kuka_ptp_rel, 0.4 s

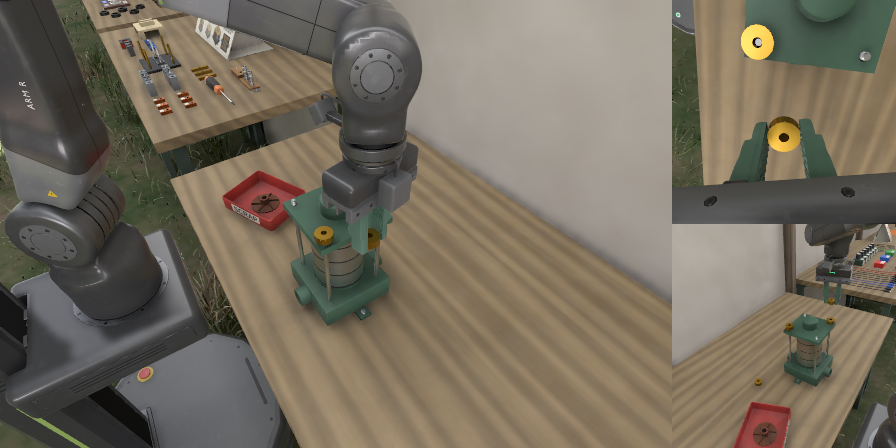R joints 32 24 87 0 69 -135, 406 -295 249, 0 0 -100, 97 23 0, 27. Torso joints 433. Camera 206 -574 604, 34 63 -70, 86 -51 -4

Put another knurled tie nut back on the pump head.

PTP_REL {A1 -8.71, A2 1.37, A3 -1.73, A4 0.09, A5 0.15, A6 -20.24}
GRIP(0.0)
